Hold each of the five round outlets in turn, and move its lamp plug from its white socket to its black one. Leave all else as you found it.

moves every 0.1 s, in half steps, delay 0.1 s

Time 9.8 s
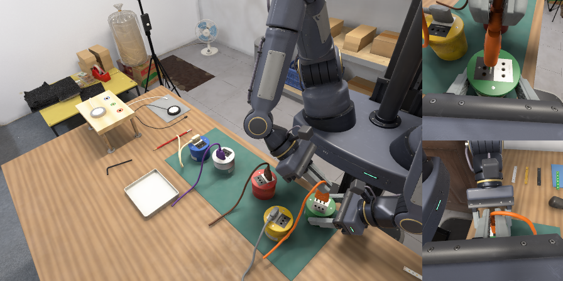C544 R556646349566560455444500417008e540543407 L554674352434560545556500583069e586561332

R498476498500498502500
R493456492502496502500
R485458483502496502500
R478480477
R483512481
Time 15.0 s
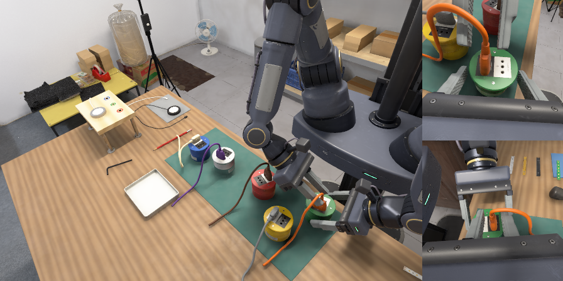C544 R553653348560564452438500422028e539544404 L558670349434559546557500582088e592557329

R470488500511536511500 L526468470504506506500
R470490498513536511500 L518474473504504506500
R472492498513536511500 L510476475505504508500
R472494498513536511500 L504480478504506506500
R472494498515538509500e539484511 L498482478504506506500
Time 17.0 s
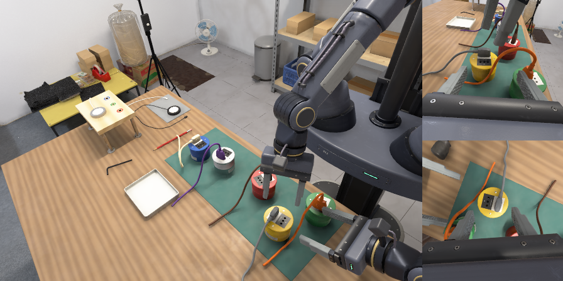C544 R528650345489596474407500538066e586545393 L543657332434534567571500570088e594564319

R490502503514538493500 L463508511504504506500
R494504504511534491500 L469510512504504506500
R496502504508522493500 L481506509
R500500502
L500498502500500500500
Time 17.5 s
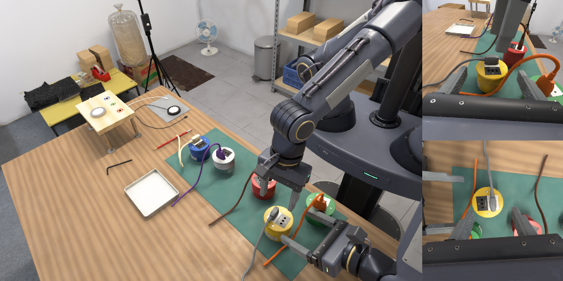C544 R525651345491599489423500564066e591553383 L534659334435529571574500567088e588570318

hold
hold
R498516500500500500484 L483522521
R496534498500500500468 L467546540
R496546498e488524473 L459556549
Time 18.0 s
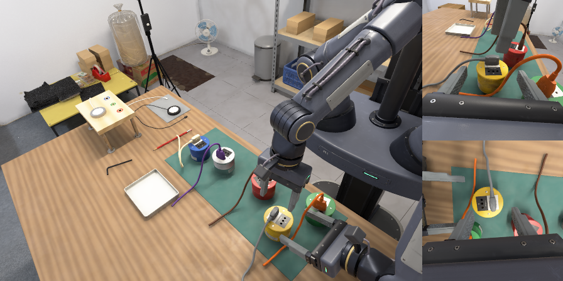C544 R525653345491599489423500564066e590555382 L532662336435528571574500567088e585574319

R496544498500500500464 L465546541
R498540498 L474534532
R498532498 L485520519500500500460
R500522498 L495508510500500500460
R500512500 L500500504500500500460
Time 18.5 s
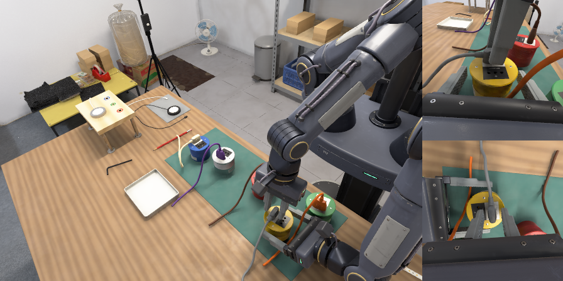C544 R524663344491599489423500564030e587559377 L525671344436528571574500567088e580581320

hold
L500498502500500500460
L500498502498500500490
R500498502500498500470 L500498502498500500490
L500500502500500500490
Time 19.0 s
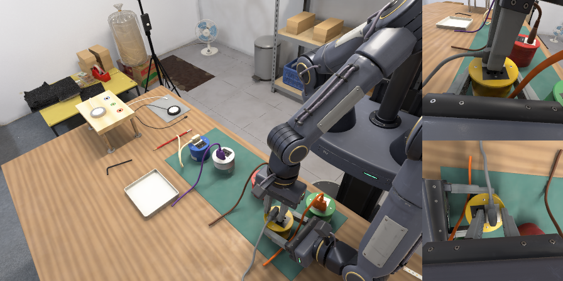C544 R524664344491599489423500564030e587560376 L525671344436529571574500567069e580580320

hold
hold
hold
hold
hold
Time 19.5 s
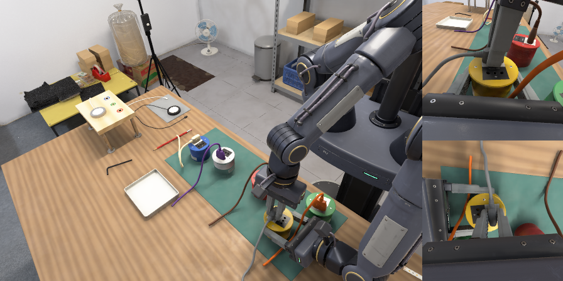C544 R524664344491599489422500563014e587559376 L525671344436528571574499567069e580580320

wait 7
R500496502 L500506502
R500490502 L500510502e492512503
R500482502 L500512500e492512503
R500472504
R500462502 L502510500
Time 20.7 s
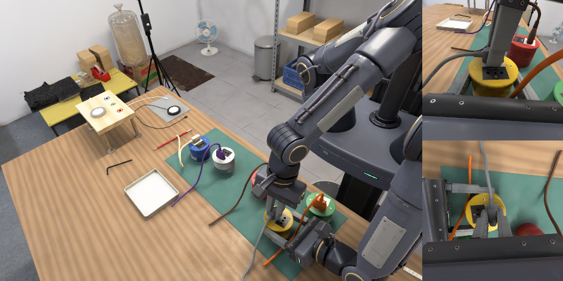C544 R524663344491599489423500563014e587559377 L524671344436526572574500567069e580581320

R500458502 L504510500
R500464502 L504508500
R504484500 L504504500
R513496491
R523500484
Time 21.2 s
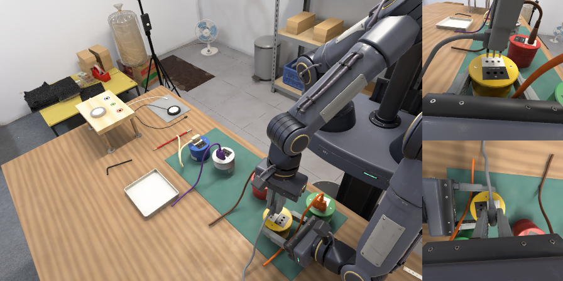C544 R524657343491599489422500563014e589557379 L524671345436528571574500567069e579581321

R527504482
R521506485
R511504491
hold
L506502498
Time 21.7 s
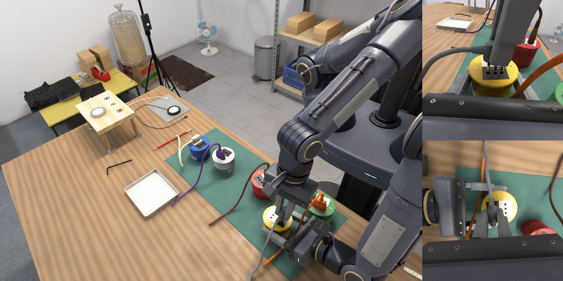C544 R529659340491599489422500563014e592559379 L524671345436528571574500567069e579581321

R502498502
R502500502
R500506502
R500514502 L502500500
R500520502
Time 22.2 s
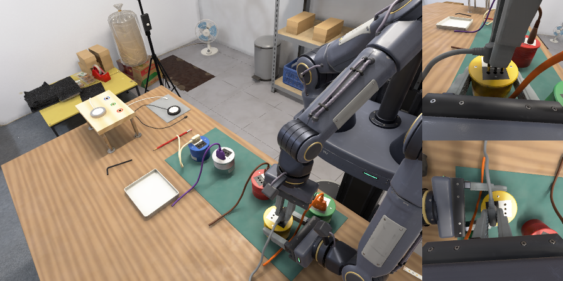C544 R529660340491599489422500563014e592559378 L524672344436528571574499567069e580581321

R500524502
R498524502
R498526502
R500520502
R500520504500500502500
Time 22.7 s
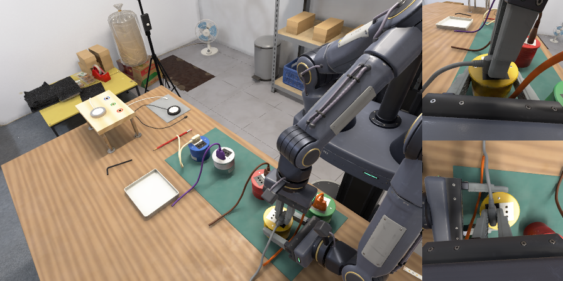C544 R529663340491599488423500563014e590560377 L524672344436528571574499567069e579581320

hold
R500516504
R500506504 L502502500
R500500504 L502504500
R500498504
hold
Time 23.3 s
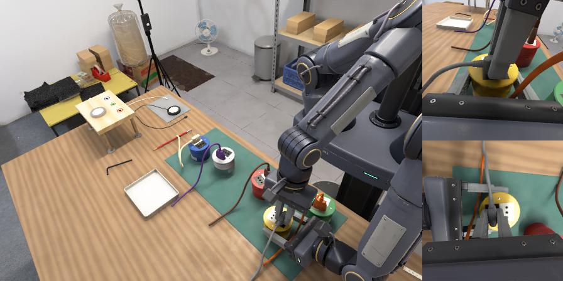C544 R529664340490599488423500563014e591560377 L524672344436528571574499567069e580581321

hold
R500506504 L502502500
R500512504
R500518504 L502500500
R500524504
hold
R500516504
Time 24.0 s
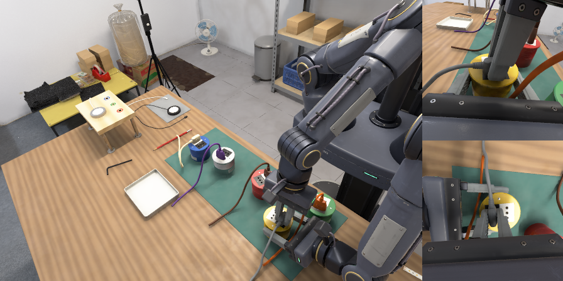C544 R529665340490599488423500563014e590561376 L524672344436528571574499567069e580581320

R500506504 L502502500
R500498504 L502504500
R500496504
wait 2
R500496504500500500520 L502502500
L502500500498500500520
hold
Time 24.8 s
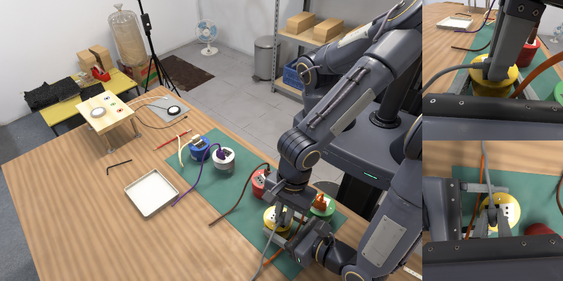C544 R529665340490599488423500564014e590561377 L524671344436528571574500567069e580581321

hold
hold
hold
hold
hold
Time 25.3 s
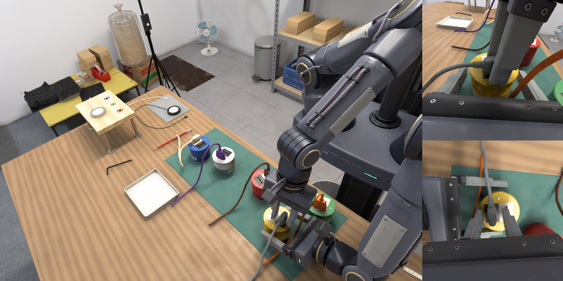C544 R529664340490599488423500563034e590560377 L525672344435528571574500567089e580581320

hold
R500486504498496502500 L519494483
R498470506494490504500e507482520 L537490461
R495450516489484509500 L558488440
R492436529483478511500 L564484435e530494470
R489424545481474511500 L559470448e529480482
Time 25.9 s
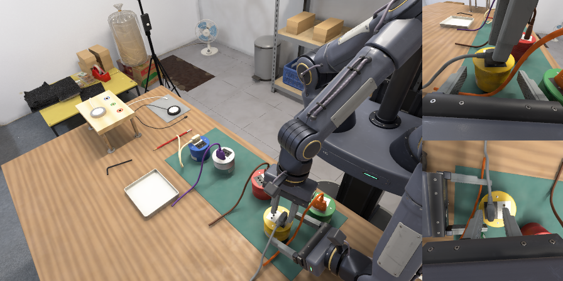C544 R528657342487598482418500557034e591552385 L533670335435529571574500567089e585579315

R488426555479472512500 L542456475500504498500
R486436561477470512500 L532442498498510498500
R484446565477470512500 L529432512494514496495
R485460567477470510500 L524428524492516495500
R485472569476470508508 L518426533494518494482
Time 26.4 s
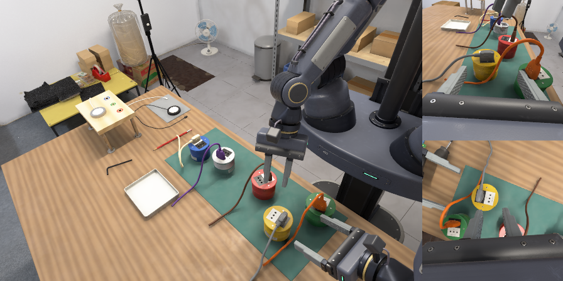C544 R524641356485590459406500534034e578533416 L543656331441532574578500562089e593565319

R485486571476470506500 L509430541494520494500e516442551
R489500567476472504530 L499440548492522495487
R490512561478472504500e411510600 L490452551492520495500
R492520557480474503500e441512550 L484464551494518496500
R495530550480476501524e457508489 L476476554494516496500
